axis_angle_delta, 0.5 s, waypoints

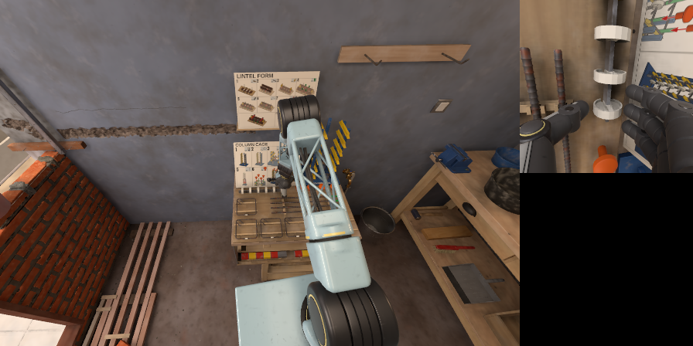R 790 -79 52, 23 -3 -97, 97 -11 23, 51, tips 0 -38 176, 30 36 178, 0 36 178, -30 36 178. Base. Camera 19 191 1078, 67 -11 -74, -16 -99 0

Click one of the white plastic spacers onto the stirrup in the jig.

position: 0.1 0.0 -0.4; rotation: -0.05 -0.99 0.10 0.2; gripper: 3.6; thumb: 0.0 0.9 0.0; index: 0.0 -0.9 -0.1; middle: 0.0 -0.8 0.0; ring: 0.0 -0.8 0.0
base: 0.0 0.0 0.0
